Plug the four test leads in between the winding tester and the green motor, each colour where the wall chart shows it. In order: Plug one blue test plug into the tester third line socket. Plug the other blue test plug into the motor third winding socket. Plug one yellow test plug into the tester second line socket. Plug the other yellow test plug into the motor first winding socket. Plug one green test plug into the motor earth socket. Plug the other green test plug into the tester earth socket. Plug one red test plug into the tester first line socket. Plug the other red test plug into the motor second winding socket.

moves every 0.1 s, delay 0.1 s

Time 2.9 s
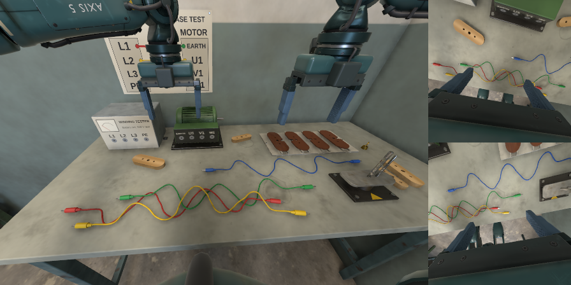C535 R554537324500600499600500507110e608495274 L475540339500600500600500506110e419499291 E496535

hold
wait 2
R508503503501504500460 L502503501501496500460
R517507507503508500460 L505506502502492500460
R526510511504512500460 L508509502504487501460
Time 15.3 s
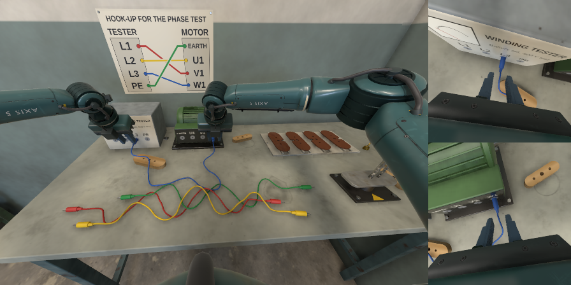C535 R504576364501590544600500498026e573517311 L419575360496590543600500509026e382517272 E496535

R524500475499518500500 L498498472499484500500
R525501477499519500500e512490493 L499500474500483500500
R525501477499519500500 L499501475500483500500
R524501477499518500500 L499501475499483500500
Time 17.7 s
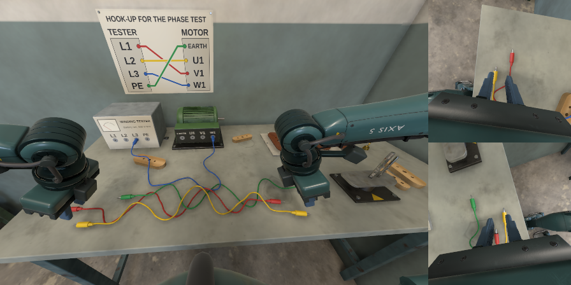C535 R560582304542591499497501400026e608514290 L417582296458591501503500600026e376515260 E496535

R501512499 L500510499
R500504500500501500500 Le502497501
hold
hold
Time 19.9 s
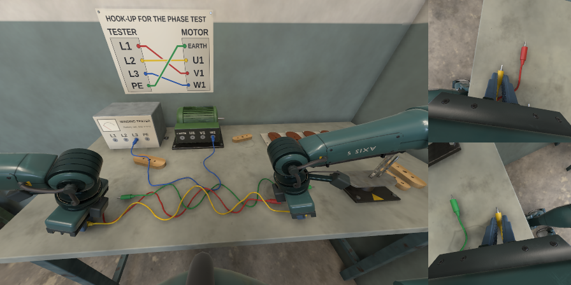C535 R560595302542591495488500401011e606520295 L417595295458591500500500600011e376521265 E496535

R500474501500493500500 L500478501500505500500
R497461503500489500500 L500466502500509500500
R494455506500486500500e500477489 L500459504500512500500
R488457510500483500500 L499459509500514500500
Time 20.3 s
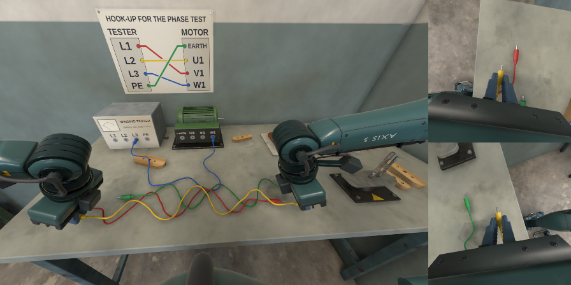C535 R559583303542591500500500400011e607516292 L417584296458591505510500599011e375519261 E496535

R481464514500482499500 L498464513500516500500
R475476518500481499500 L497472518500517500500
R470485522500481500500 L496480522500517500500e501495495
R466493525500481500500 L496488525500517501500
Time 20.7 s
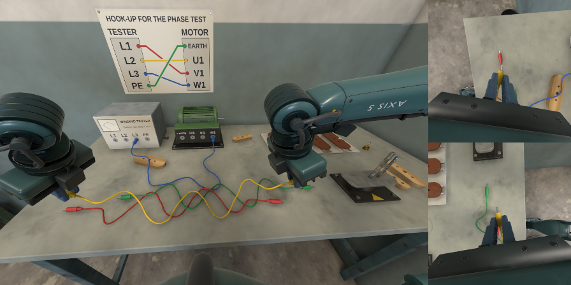C535 R550569310541591512527500404011e602507292 L416570302461591514534500594011e374516256 E496535

R463499526500481500500 L496495527500517501500
R461502526500481500500e469497517 L496499529500516500500
R461501527500481500500 L496500530501517500500
R461501527501481501500 L496501529501517500500
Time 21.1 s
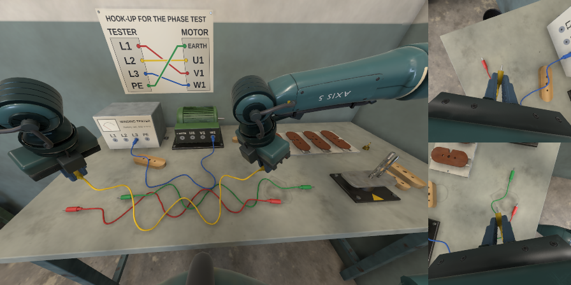C535 R534568321537590522553499415011e589506300 L415568314465591523556500583011e374516256 E496535

R461501527501481501500 L496501529500517500500
R461502526500481501500 L496500529500517500500
R461501526500481500500 L496501529500517500500
R461501526501481500500 L496501529501516500500e501500503
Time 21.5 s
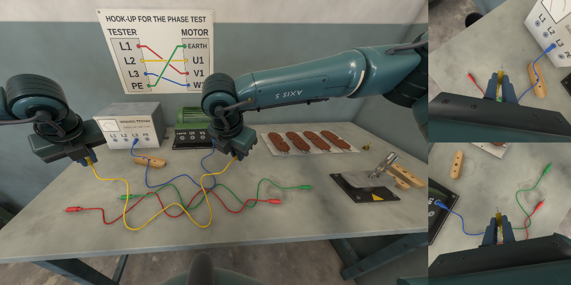C535 R518569333529591531574499433011e576507305 L413568327472591531575500566011e374517258 E496535

R460501526501481501500 L496501529501517500500
R461501526501481501500 L497500529500517500500
R461501526501481500500 L497500529500517500500
R461501526500482500500 L497501528501517500500
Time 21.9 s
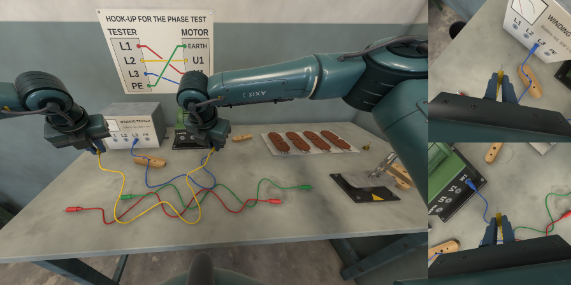C535 R499569345518591539592499460011e561511310 L411568341482591538590501543011e376518261 E496535

R461501526500481501500 L496502528501517499500
R463505527501481501500 L497507529500516500500
R467511528501482500500 L498514530500516500500
R476521529501483500500 L499523529500515500500
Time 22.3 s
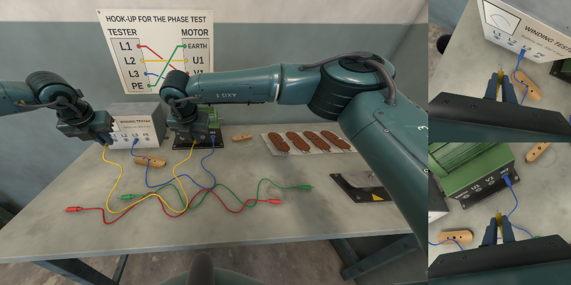C535 R483572357506591542599499487011e550517312 L410572354492591541598500519011e377520266 E496535

R485530529500485501500 L499528526501512500500e507506515
R493528523500489501500 L500525519501508500500e505506511
R497521515501493500500 L500518511500505500500
R500511507501497500500 L499509505500503500500
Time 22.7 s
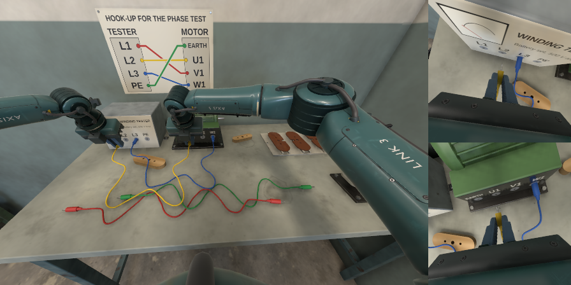C535 R478582366499591542600500503011e547524313 L410581362497591542600500507011e379522271 E496535

hold
hold
R500500500
hold
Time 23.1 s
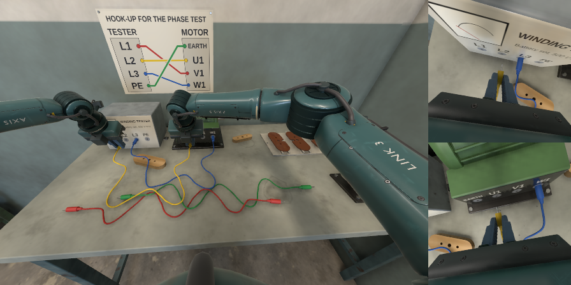C535 R478583367498591542600500504011e547526314 L410582363498591542600500505011e380524272 E496535

hold
R502502506 L498503506
R504504513501500500500 L496505512501500500500
R503504514 L497505513
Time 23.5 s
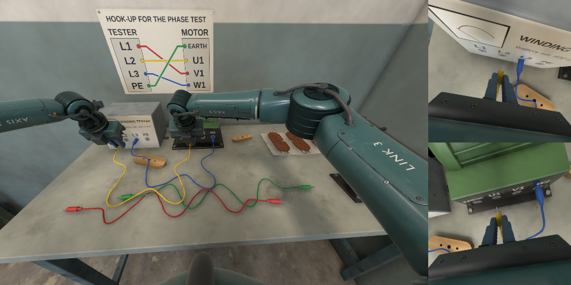C535 R479584369498591542600500504011e547526314 L409583365498591542600500505011e380524273 E496535

R501501510 L498501510
R500499507 L499500508
R500500508 L500500508
R499500509 L500500509
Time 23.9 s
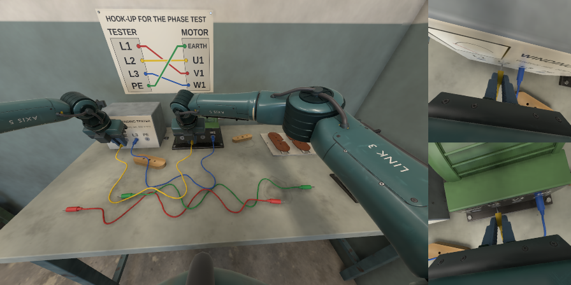C535 R479585374498590543600500505011e545528314 L408584369498590543600500505011e383525276 E496535

R500500511 L500500511
R500500513 L500500513
R500501514 L500500513
R500501513 L500501512
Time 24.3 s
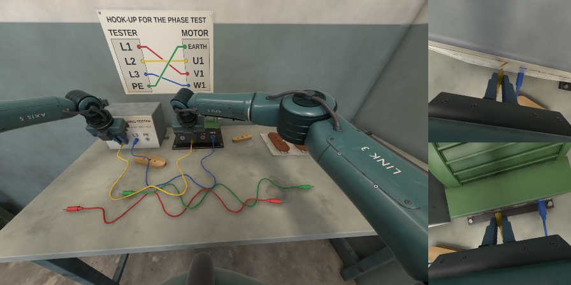C535 R479585377498591542600500504011e542530314 L408584373498591542600500505011e385525280 E496535

hold
hold
hold
R500501506 L501500505
R500500503 L501500503
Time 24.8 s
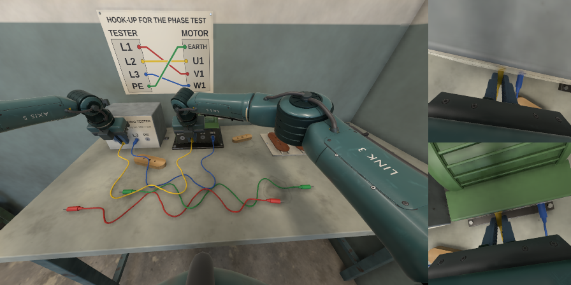C535 R479585378499591541600500505011e542530314 L408584373498591542600500505011e385525281 E496535

R500500501 L501500500
R500500499 L501500498
R500500499
hold
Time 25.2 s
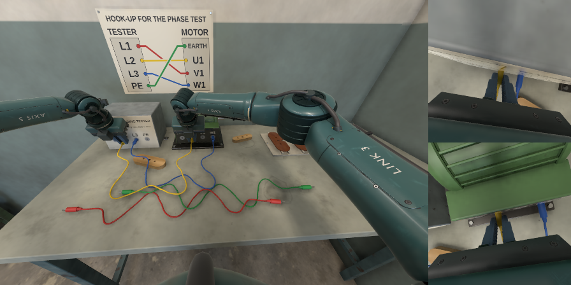C535 R479585377498590543600500505011e543529314 L408584372498590543600500505011e384525278 E496535

hold
hold
R500500499500500500514 L501500498499501500515
hold
hold
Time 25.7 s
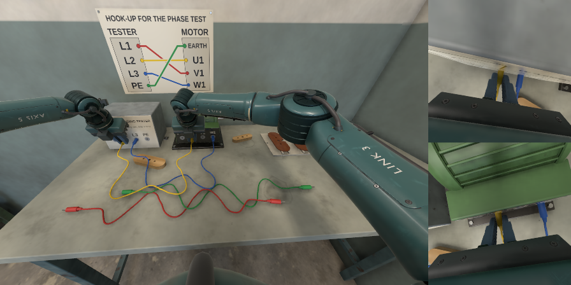C535 R479585376498590543600500505022e543529314 L408584372498590543600500504021e384525278 E496535

hold
hold
hold
R501492491 L500493491
R502485481 L501485482500499500500
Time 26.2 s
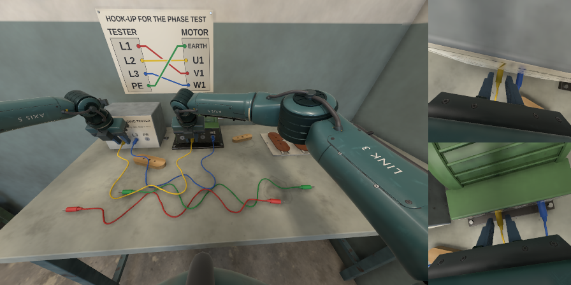C535 R479584376498590543600500504025e543529314 L408584371498590543600500504026e384525278 E496535

R508478471500503500500 L503477471501496500500
R516478467500507500500e523474496 L505477466500493500500e488488475
R528484471499512500500 L507484470500488500500
R538494478499516500500 L509494478500484500500
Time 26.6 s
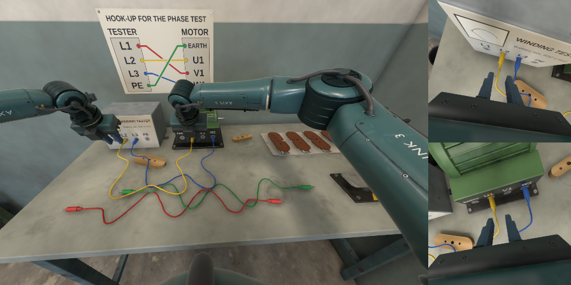C535 R484575364501590544600500498025e551520313 L410575359495590543599500512026e379521270 E496535

R542500483499518500500 L510500483499483500500
R543501484499518500500 L510501484499482500500
R543501483499519500500 L510501483500482500500
R542502484499519500500 L510501484500482500500
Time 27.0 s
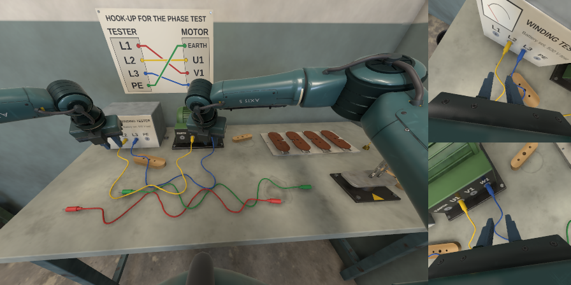C535 R504575355513590541595501469025e567514311 L414574350483590540592500540026e379518268 E496535

R542501484499519500500 L510501484499482500500
R542501484500518499500 L511501484499482500500
R542501484500518499500 L511501483500482500500e508491507
R542501484499519500500 L511501483500482500500e508490507
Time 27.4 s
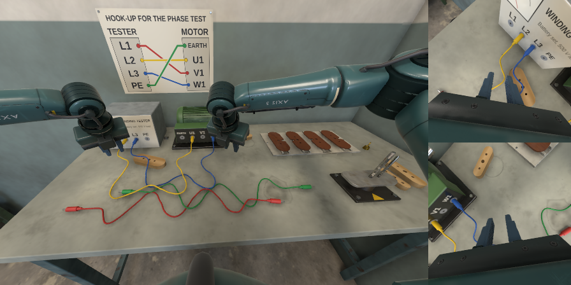C535 R522575348524590536583500444025e579513307 L419575343473590533577500563026e382515271 E496535

R541501484499519500500 L510501484500482499500e508492507
R541501483499518500500 L511501483500482499500
R541501483500518500500 L511501483500482500500
R541501483500518500500 L511501483499483500500
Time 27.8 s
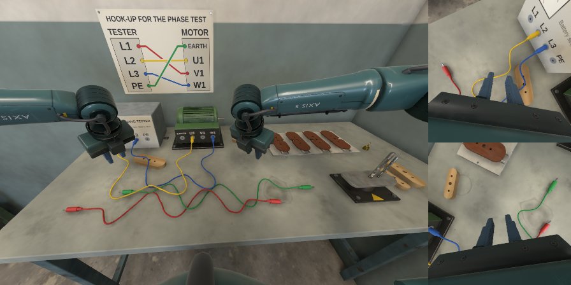C535 R540576340532590528565501424025e592513302 L423575336465590525558499582026e386512275 E496535

R541501483499518500500e526499483 L511502483499482500500
R541501483499518499500e526500482 L511501483500482500500
R540501483500518499500 L511501483500482500500
R540501483500518500500 L511501483500482500500
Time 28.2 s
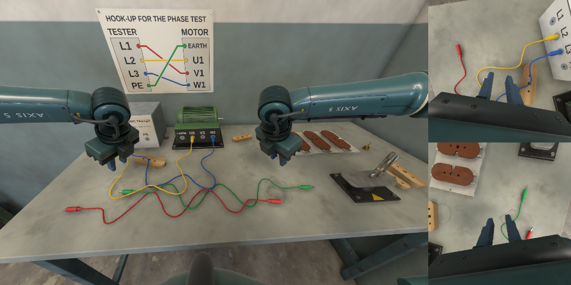C535 R557576333539590518542500409025e604514294 L428576328460590515534500594026e390510278 E496535

R539502483500518500500 L511503483500483500500
R538506484499518500500 L511506484500483500500
R531513487499518500500 L509513486500483499500e509500509
R523519490500516500500 L507519490499484499500
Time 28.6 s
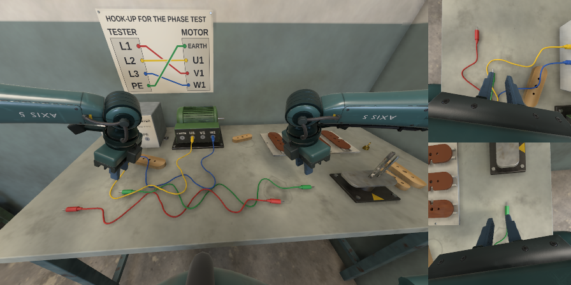C535 R572579326541591507516500401025e614519286 L432579321458591504509499600026e394510282 E496535

R513521494500512499500 L504521494499488500500
R505519497500508499500 L501519497500492500500
R501511499500504500500 L500512499
hold
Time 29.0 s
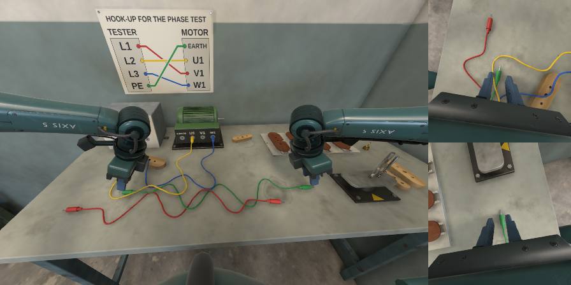C535 R576587324543590502503500400025e616522286 L433586320458591498496500600026e396512285 E496535

L500500500500500500500
hold
R500501500 L499501500500500500496
R499504500 L497508500500501500500
R498508499500501500500 L494515500
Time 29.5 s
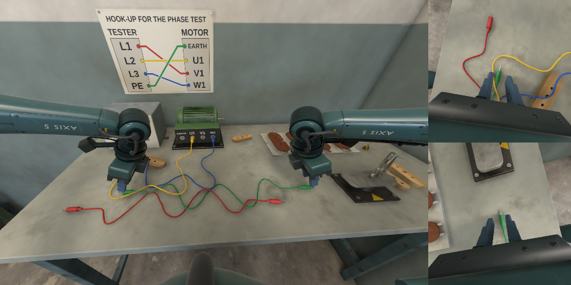C535 R576588324542591502503500400025e616522286 L433588320458591499496500600022e395513285 E496535

R498510499 L495515500500501500500
R498511499500501500500 L498511500
R499510499 L500506504
R500508499 L500503509
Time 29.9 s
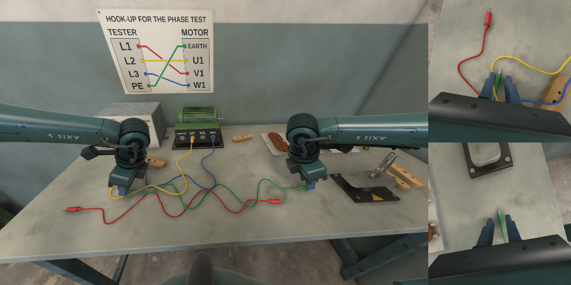C535 R575592323542591501502500400025e615524287 L432593320458591499497500600022e395516286 E496535

R500507500e499500501 L500501512
R500507500e497499502 L501501513
R500506500 L500501513
R500505500 L500500512
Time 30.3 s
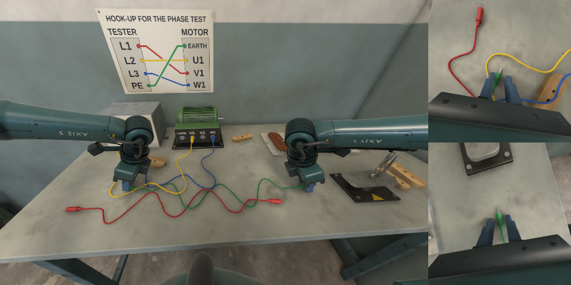C535 R575595323542591501502500400025e614524288 L432593325458591499497500600022e397516288 E496535

L500500508
hold
hold
R500500500500500500475 L500500500
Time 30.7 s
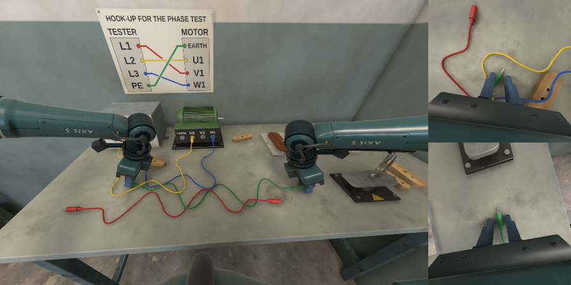C535 R575595323542591501502500400025e614524288 L432593328458591499497500600022e398517289 E496535

hold
hold
hold
hold
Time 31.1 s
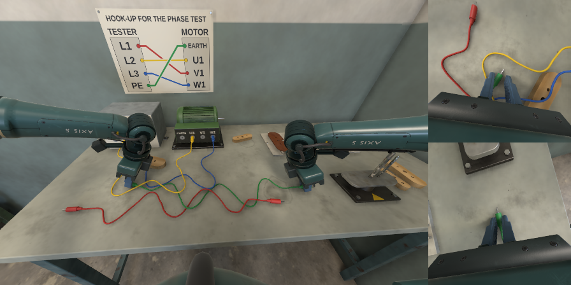C535 R575595323542591501502500400011e614524288 L432593328458591499497500600022e398517289 E496535

hold
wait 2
L501501500500504500500
L501502500500509500500e500497499
L502503500500512500500
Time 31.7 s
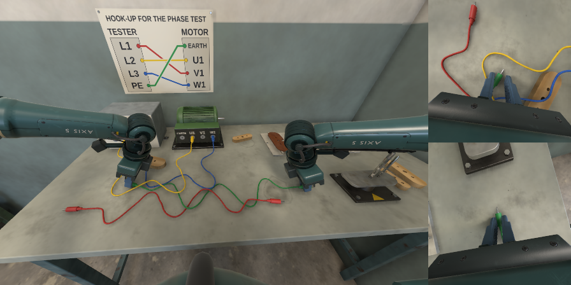C535 R575595323542591501502500400011e614524288 L432593328458591500499500600022e398517288 E496535

L503503501500514500500
L503503501500515500500
L503503500500515500500
L502502500500512500500
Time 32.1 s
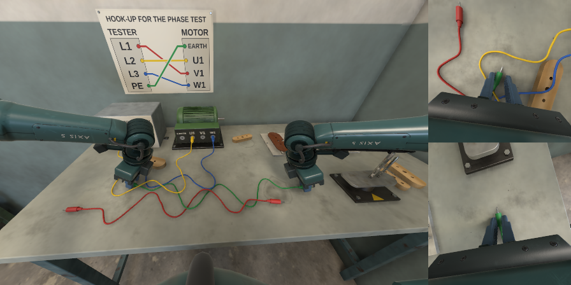C535 R575596323542591501502500400011e614524288 L433594328458591508519500598022e397516288 E496535

L501502500500508500500
L501501500500504500500
hold
hold
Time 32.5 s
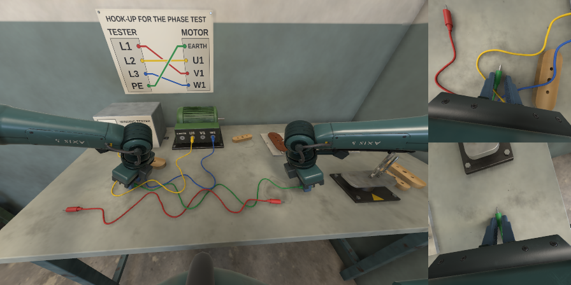C535 R575596323542591501502500400011e614524288 L434595328460590514532500595022e396516287 E496535

L500500500500500500478
hold
hold
hold
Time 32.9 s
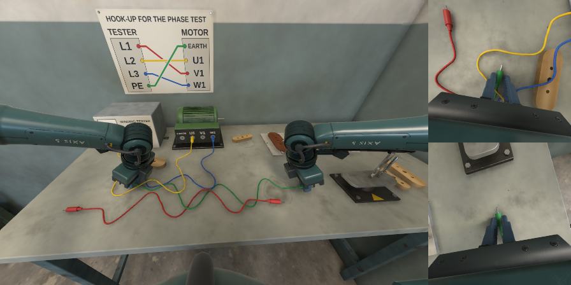C535 R575596323542591501502500400011e614524288 L434595328460590514532500595012e396516287 E496535

hold
hold
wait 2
R500488500500497500500 L494494502
R499475501500494500500 L487486505
